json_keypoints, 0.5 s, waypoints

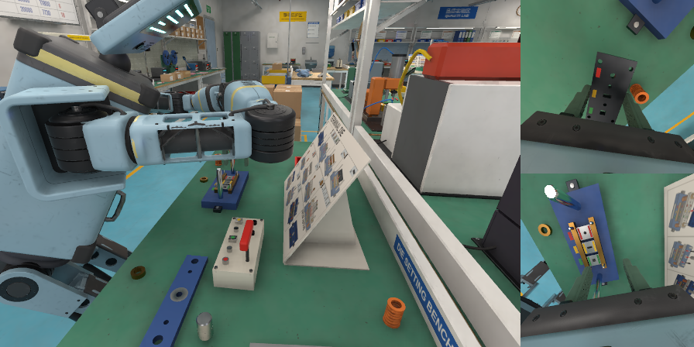R 421 -32 123, 1 1 -100, 87 -50 0, 55. L 504 238 76, 0 0 -100, -99 13 0, 58. Base. Camera 178 -802 449, 35 84 -42, 92 -39 0
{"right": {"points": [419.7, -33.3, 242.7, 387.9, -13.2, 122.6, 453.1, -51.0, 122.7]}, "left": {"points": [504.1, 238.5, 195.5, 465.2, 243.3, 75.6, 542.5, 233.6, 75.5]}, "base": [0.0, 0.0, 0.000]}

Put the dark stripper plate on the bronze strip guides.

{"right": {"points": [408.3, -136.5, 302.5, 376.1, -116.5, 182.6, 441.6, -153.7, 182.4]}, "left": {"points": [477.2, 189.8, 262.2, 449.0, 172.6, 142.2, 505.7, 206.7, 142.2]}}
